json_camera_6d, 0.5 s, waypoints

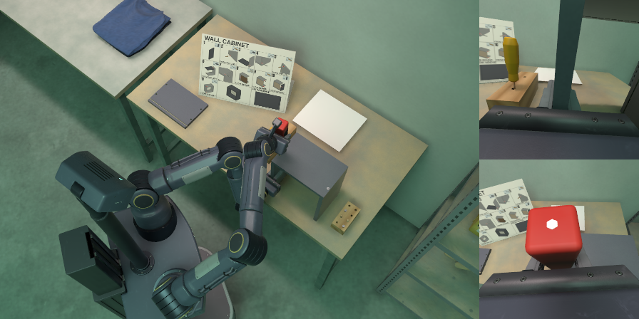R 150 -91 1736, 43 -29 86, 85 45 -27, 42. L 170 30 1993, 64 -70 30, 76 56 -32, 16. Base. Camera 1924, -4 -45 -89
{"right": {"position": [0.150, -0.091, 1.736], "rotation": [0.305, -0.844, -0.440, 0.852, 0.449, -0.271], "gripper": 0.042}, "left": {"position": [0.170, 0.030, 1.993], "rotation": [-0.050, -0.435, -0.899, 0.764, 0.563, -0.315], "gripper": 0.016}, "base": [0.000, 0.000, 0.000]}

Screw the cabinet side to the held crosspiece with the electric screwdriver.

{"right": {"position": [0.153, -0.086, 1.747], "rotation": [0.324, -0.840, -0.435, 0.840, 0.467, -0.276], "gripper": 0.032}, "left": {"position": [0.170, 0.030, 1.994], "rotation": [-0.043, -0.442, -0.896, 0.766, 0.561, -0.313], "gripper": 0.000}, "base": [0.000, 0.000, 0.000]}
